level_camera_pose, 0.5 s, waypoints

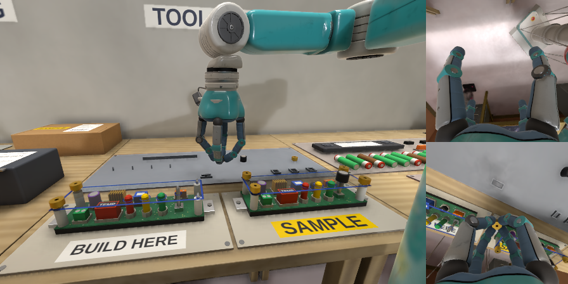R 15 131 330, 0 100 1, 98 0 -20, 11, tips 0 -12 122, 12 0 122, 0 12 121, -12 0 122. L -446 -89 -215, 0 100 0, 70 0 72, 126, tips 0 73 123, 73 0 123, 0 -73 123, -73 0 123. Base. Head -46 17. Camera 1058, 0 29 96, 100 0 0
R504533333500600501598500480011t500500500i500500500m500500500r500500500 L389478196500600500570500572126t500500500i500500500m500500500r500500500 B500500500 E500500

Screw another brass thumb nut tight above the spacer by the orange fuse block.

R493535321499600501600501496000t500508496i487500493m500487493r513500492
